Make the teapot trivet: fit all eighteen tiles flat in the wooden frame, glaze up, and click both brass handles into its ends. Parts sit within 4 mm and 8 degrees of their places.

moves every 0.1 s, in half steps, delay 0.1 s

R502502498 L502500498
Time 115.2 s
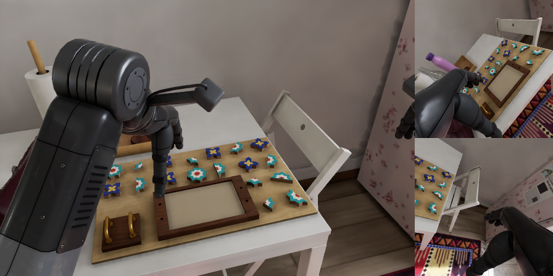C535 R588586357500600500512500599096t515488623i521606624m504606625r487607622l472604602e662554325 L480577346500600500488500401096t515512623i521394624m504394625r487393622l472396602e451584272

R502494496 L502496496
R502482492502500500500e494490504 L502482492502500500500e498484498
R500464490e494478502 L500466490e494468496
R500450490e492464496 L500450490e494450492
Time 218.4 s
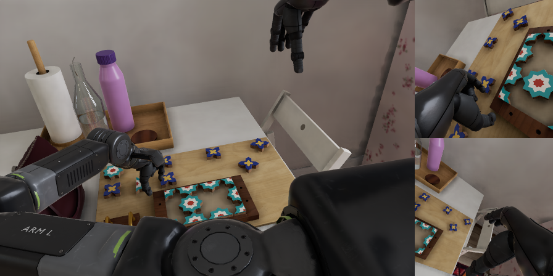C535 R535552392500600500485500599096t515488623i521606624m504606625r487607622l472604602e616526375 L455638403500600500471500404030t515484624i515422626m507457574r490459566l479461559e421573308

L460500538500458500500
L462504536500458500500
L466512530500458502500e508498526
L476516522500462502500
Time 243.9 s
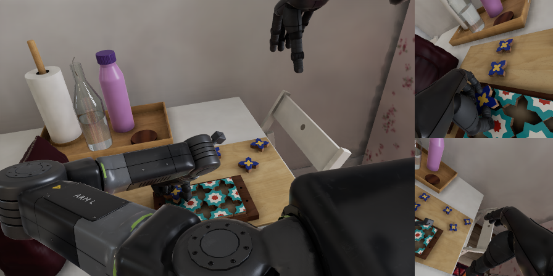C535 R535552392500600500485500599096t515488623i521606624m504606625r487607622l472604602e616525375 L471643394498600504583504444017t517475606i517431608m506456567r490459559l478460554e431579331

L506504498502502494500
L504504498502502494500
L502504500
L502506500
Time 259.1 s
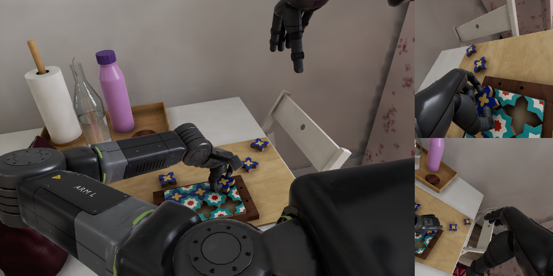C535 R535552392500600500485500599096t515488623i521606624m504606625r487607622l472604602e615526375 L503643402500600500445501416017t517476607i517432608m506455563r490457556l478458551e431575332

L502510498
L502510498
L502512498
L502510498
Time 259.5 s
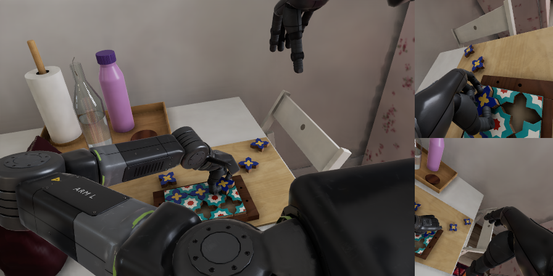C535 R535552392500600500485500599096t515488623i521606624m504606625r487607622l472604602e615526375 L502645401501600501444501417017t517476607i517432608m506455562r490457556l478458551e431576332

hold
L502502498
L502502498500502500500
hold
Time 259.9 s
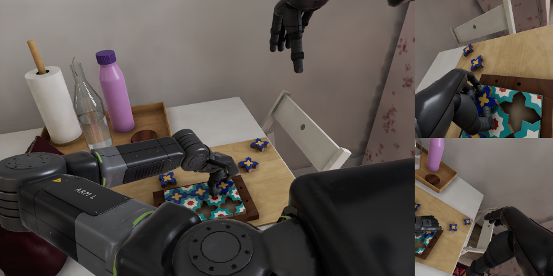C535 R535552392500600500485500599096t515488623i521606624m504606625r487607622l472604602e615526375 L502646401501600501444501417017t517476607i517432608m506455562r490457556l478458551e431576332

L502500500500500500500
hold
hold
Lt500498499i500503499
Lt501500500i500501500
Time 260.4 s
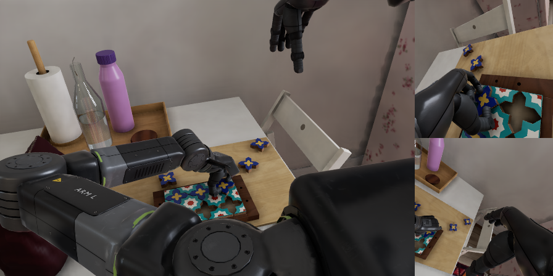C535 R535552392500600500485500599096t515488623i521606624m504606625r487607622l472604602e615526375 L502646402501600501443501418017t517476607i517432608m506455562r490457556l478458551e431576332

L502502498t500501500i500499500
Lt499502500i500498500
Lt499503500i500497500
Lt499504500i499495500m500501503r500501502l500501502
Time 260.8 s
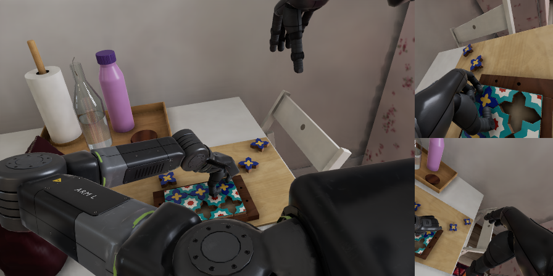C535 R535552392500600500485500599096t515488623i521606624m504606625r487607622l472604602e615526375 L503646402501600501443501418019t517477607i517430608m506455562r490457556l478458551e431576332

Lt500502500m500501506r500501504l501502503
Lm500500507r500503505l501502506
L502494498i500500499m500500506r500501506
L502484498m500500505l500501504
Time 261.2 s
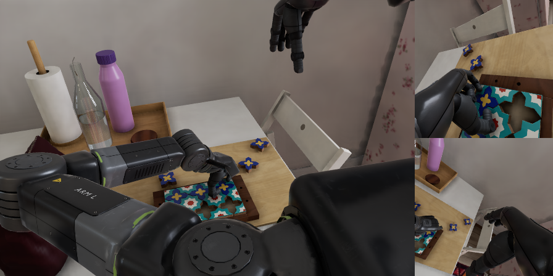C535 R535552392500600500485500599096t515488623i521606624m504606625r487607622l472604602e615526375 L502646401501600501443501418024t517480607i516426608m506456570r490460562l479461557e431576332

L506482506r500500503l500500502
L512490516500502500500m500500502r500500502
L526498538500504500500l500500501
L544500566500504500500m500500501r500500501
